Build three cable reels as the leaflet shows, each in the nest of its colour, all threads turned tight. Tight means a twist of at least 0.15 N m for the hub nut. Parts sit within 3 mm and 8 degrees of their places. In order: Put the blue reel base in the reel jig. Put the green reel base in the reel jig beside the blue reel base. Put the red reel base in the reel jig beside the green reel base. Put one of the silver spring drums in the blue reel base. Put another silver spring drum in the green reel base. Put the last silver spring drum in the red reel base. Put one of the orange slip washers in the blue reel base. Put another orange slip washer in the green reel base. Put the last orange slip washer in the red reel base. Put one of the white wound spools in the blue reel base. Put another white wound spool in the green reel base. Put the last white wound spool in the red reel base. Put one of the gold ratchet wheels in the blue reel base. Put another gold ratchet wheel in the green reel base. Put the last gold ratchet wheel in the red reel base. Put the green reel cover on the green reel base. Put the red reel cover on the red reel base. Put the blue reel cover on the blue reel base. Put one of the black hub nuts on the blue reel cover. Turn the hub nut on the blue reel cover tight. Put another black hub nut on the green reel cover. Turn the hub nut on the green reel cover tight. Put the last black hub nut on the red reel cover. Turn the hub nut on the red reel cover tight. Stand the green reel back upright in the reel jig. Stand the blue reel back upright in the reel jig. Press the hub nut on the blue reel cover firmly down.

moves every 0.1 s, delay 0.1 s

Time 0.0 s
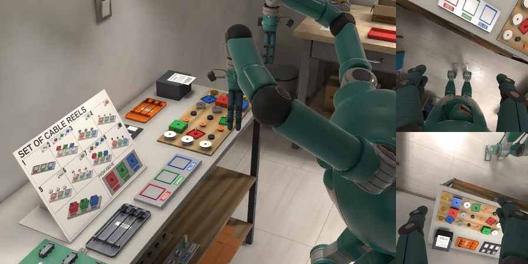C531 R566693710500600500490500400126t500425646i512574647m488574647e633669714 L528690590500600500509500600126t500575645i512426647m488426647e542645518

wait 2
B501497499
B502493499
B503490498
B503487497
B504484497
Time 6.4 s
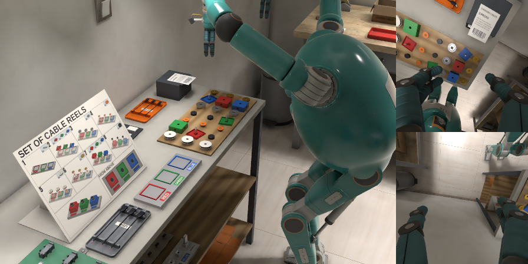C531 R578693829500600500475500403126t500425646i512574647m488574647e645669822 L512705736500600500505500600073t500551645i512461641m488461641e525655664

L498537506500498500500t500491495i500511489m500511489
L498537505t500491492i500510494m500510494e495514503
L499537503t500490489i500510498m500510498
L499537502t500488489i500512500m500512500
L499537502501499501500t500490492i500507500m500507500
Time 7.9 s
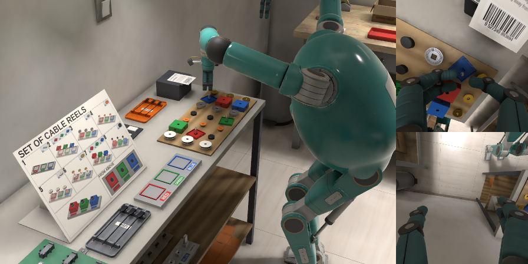C531 R578693829499600500475500403126t500425646i512574647m488574647e645669822 L511746739500600500503500600017t500519629i512485630m488485630e519674667

L500501500t500498500i500499500m500499500
L500505500i500499501m500499501
L500510500
L500515500
L500518500
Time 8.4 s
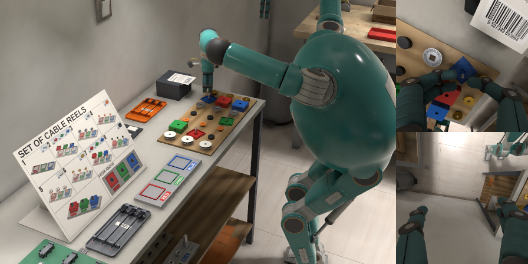C531 R578693829500600500475500403126t500425646i512574647m488574647e645669822 L511750739500600500503500600015t500517629i512484631m488484631e519676667

L500518500
L500516500
L500511501501500500500
L500507500t500496501i500504500m500504500
L500504499i500505500m500505500
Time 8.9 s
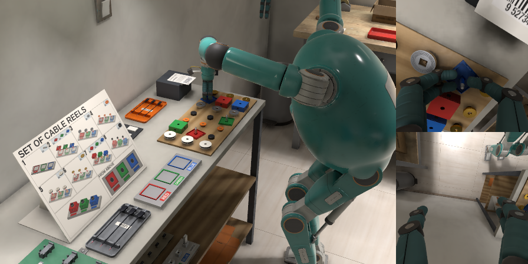C531 R578693829500600500475500403126t500425646i512574647m488574647e645669822 L511757739500600500503500600012t500515630i512486631m488486631e518680667

L500502500t500495500i500505500m500505500
Lt500496500i500505500m500505500
Lt500496500i500505500m500505500
Lt500497500i500505500m500505500
Lt500501500i500503500m500501500
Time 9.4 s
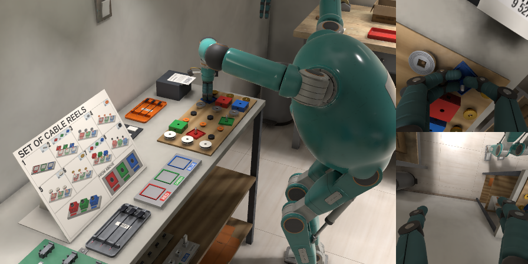C531 R578693829500600500475500403126t500425646i512574647m488574647e645669822 L511758739500600500503500600001t500510630i512492631m488491631e518680667

Lt500499498i500501499m500502498
Lt500498497i500501498
Lm500502498
Lt500497499i500501499m500503499
L500499500
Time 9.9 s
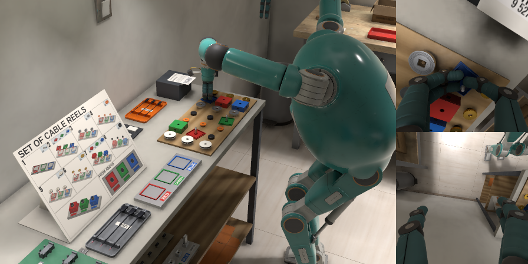C531 R578693829500600500475500403126t500425646i512574647m488574647e645669822 L511758739500600500503500600000t500510629i512494629m488491630e518680667

L500491500
L499482497500499500500t500499499i500500501m500503499e501486497
L497475486
L494474473500498500500
L490482460500496500500t500498499
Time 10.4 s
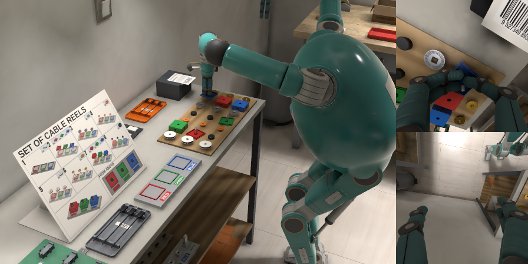C531 R578693829499600500475500403126t500425646i512574647m488574647e645669822 L509747731500600501500499600000t500510629i512494630m488492631e517673661

L488492453500496500500
L488498450499496499500
L488500449499496499500
L488500449499496500500e499492452
L488500450500496500500
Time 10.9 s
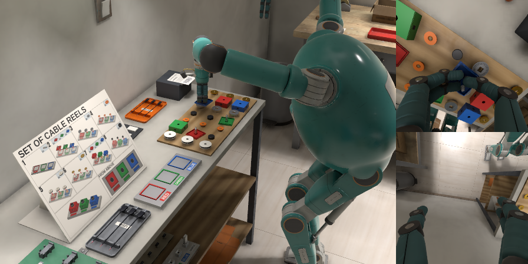C531 R578693829499600500475500403126t500425646i512574647m488574647e645669822 L503746706500600500493500600000t500510629i512494630m488492631e513668635

L488500450500496500500
L488501449499495500500
L488500450499495500500
L488500450500496500500e512498457
L488500450500496500500
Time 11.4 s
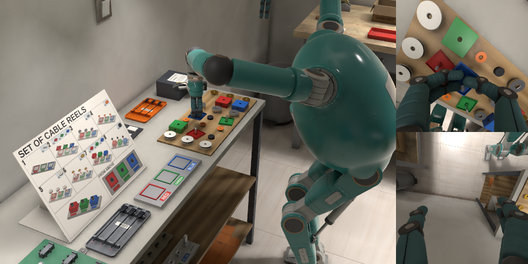C531 R578693829499600500475500403126t500425646i512574647m488574647e645669822 L497746679500600501485499599000t500510629i512494630m488492631e518668610

L488500450499496500500
L488501449499496499500
L487500450500496500500
L488500450500496500500
L488500450499496500500e521500470
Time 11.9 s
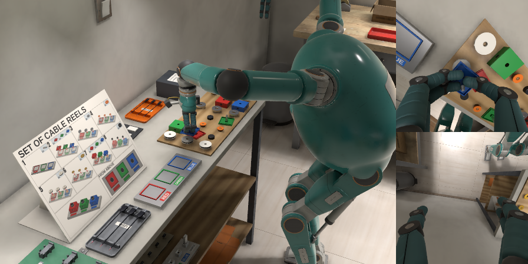C531 R578693829499600500475500403126t500425646i512574647m488574647e645669822 L491746652500600501478499597000t500510629i512494630m488492631e527670589

L488499450499495500500e521499474
L488499450500495500500
L489501453500496500500
L490502459499497500500
L493503471499498500500
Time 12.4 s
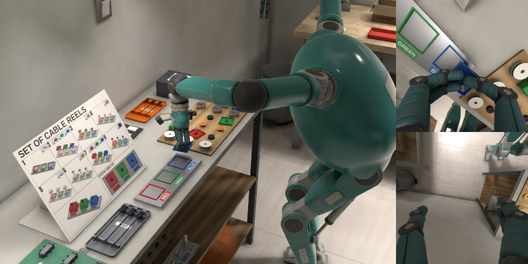C531 R578693829499600500475500403126t500425646i512574647m488574647e645669822 L485747624500600500470500595000t500510629i512494630m488492631e538671577

L496504482
L498503492500499500500
hold
hold
hold
L499505502501503502500
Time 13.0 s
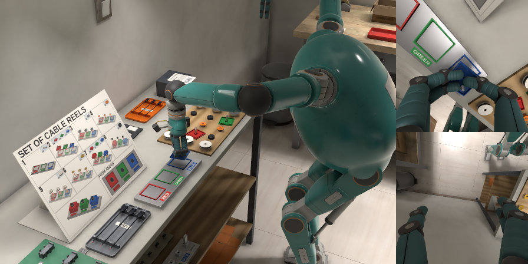C531 R578693829500600500475500403126t500425646i512574647m488574647e645669822 L484748621500600500469500595000t500510629i512494630m488492631e540672575

L499509502502507503500
L499511501502508503500
L499510501502508503500
L500511500502505502500
L501511500
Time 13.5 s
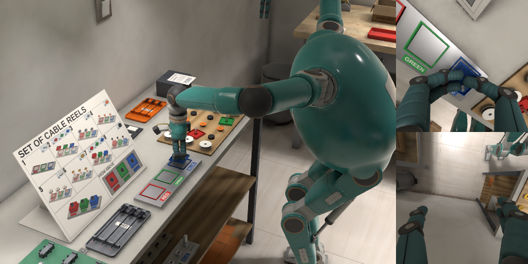C531 R578693829500600500475500403126t500425646i512574647m488574647e645669822 L483753622496600504481495598000t500510629i512494630m488492631e540673574

L500509500
L500507500t500499500m500502499
L500504500m500501500
Lt500501500i500499500m500499500
Lt500502500i500497500m500497500
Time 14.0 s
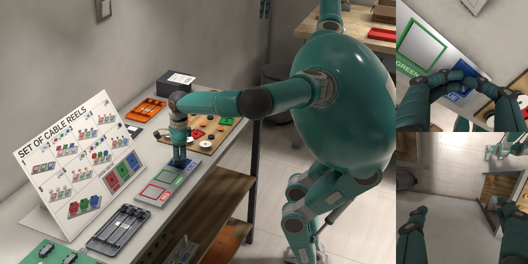C531 R578693829500600500475500403126t500425646i512574647m488574647e645669822 L484756622495600505481495598001t500511630i512494630m488492631e540674574

Lt500504500i500496500m500496500
Lt500505500i500495500m500495500
Lt500505500i500492501m500494500
hold
hold
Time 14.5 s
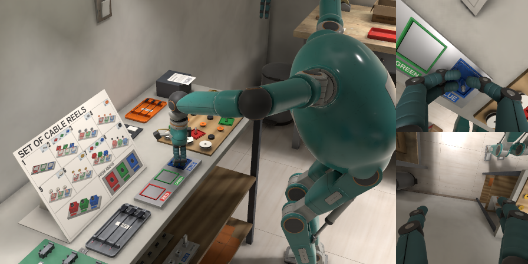C531 R578693829500600500475500403126t500425646i512574647m488574647e645669822 L484757622496600505480495598013t500516630i512487630m488486631e540674574

Li500498500
hold
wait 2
L500490500
L502481503
L511481518500498499500
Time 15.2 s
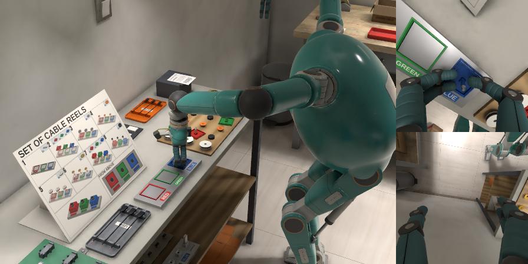C531 R578693829500600500475500403126t500425646i512574647m488574647e645669822 L483754622495600505480495598016t500518630i512484631m488484631e541673573

L520486533499495499500e494491508
L526492543499494499500e489491513
L529498546500494499500e485494517
L530501546500494498500
L529500547500493499500
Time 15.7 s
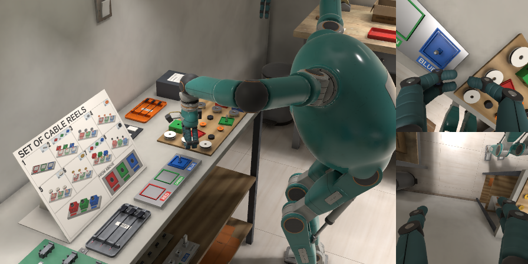C531 R578693829500600500475500403126t500425646i512574647m488574647e645669822 L497749644497600503470496595016t500518630i512484631m488484631e535670580

L529500547499493499500
L529500547500493499500e478493533
L529500547500493499500e478493537
L530500547500493498500e479493541
L530501547500494498500
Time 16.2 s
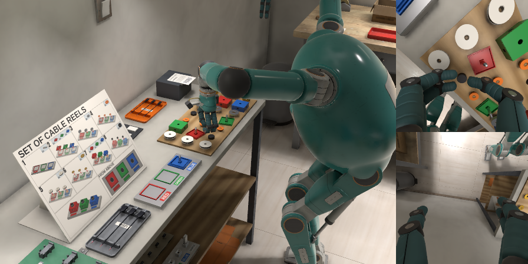C531 R578693829500600500475500403126t500425646i512574647m488574647e645669822 L511749667498600501460498591016t500518630i512484631m488484631e523666599

L529500546500494499500
L527500544500493499500
L524501540500494499500e490495545
L517503528500496499500
L510504516
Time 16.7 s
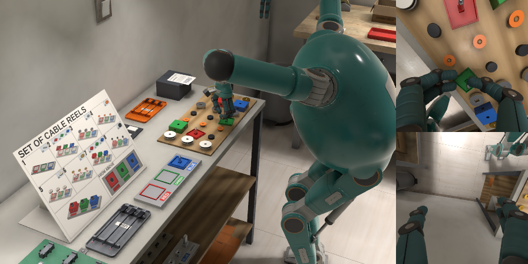C531 R578693829500600500475500403126t500425646i512574647m488574647e645669822 L525749690499600500450500587016t500518630i512484631m488484631e516664623

L505504507500499500500
hold
hold
hold
L500504499
L500509499500500499500
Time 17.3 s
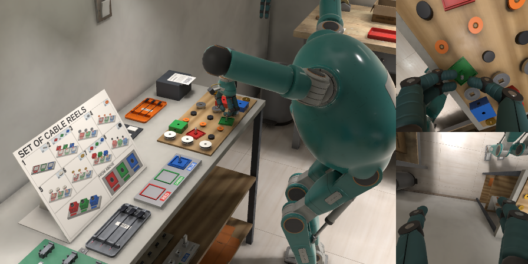C531 R578693829500600500475500403126t500425646i512574647m488574647e645669822 L527750693499600500449500586016t500518630i512484631m488484631e515665625

L500513499
L499514500
L500512500
L500509500t500495500i500504500m500505500
L500505500t500494500i500505500
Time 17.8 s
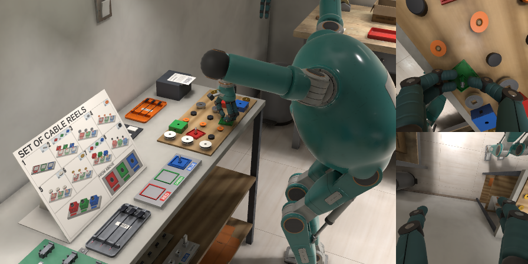C531 R578693829500600500475500403126t500425646i512574647m488574647e645669822 L527757693500600500449500586016t500517630i512484631m488484631e514669626

L500502500i500505500m500505500
Lt500496500i500505500m500506500
Lt500497500i500505500m500505500
Lt500497500i500505500m500506500
Lt500501499i500501499m500501499
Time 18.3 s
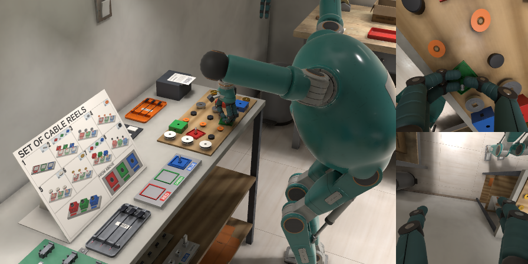C531 R578693829500600500475500403126t500425646i512574647m488574647e645669822 L527758693500600500449500586002t500511630i512492631m488491631e514669626

Lt500499498i500501499m500502498
Lt500498497i500501498m500503497
Lt500497498i500501499m500502498
hold
L500499500t500498500m500502500
